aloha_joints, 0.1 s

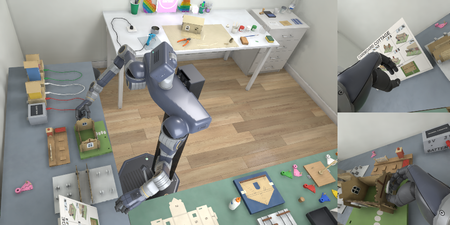R joints 100 80 -135 93 -1 33 129, 374 -307 824, 12 86 -49, 97 -21 -13, 23, tips 15 23 125, 24 70 126, 7 52 124, -10 41 61, -21 40 55. L joints 23 1 28 132 40 -89 -35, 380 340 931, 34 0 -94, -94 0 -34, 18, tips 15 -30 125, 23 -63 125, 6 -63 126, -9 -40 65, -22 -39 60. Torso joints 548. Base. Camera 587 752 2147, -43 -52 -74, -86 47 17
[0.398, 0.012, 0.480, 2.305, 0.699, -1.549, -0.604, 0.19, 0.015, -0.030, 0.125, 0.023, -0.063, 0.125, 0.006, -0.063, 0.126, -0.009, -0.040, 0.065, -0.022, -0.039, 0.060, 1.742, 1.395, -2.356, 1.617, -0.011, 0.572, 2.259, 0.24, 0.015, 0.023, 0.125, 0.024, 0.070, 0.126, 0.007, 0.052, 0.124, -0.010, 0.041, 0.061, -0.021, 0.040, 0.055, 0.548, 0.000, 0.000, 0.000]

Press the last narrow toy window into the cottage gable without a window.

[0.398, 0.012, 0.480, 2.305, 0.699, -1.549, -0.604, 0.20, 0.015, -0.030, 0.125, 0.024, -0.063, 0.125, 0.006, -0.063, 0.126, -0.009, -0.040, 0.066, -0.022, -0.039, 0.060, 1.746, 1.395, -2.358, 1.620, -0.012, 0.570, 2.257, 0.09, 0.016, 0.028, 0.124, 0.024, 0.065, 0.125, 0.007, 0.053, 0.125, -0.010, 0.041, 0.062, -0.021, 0.040, 0.056, 0.548, 0.000, 0.000, 0.000]
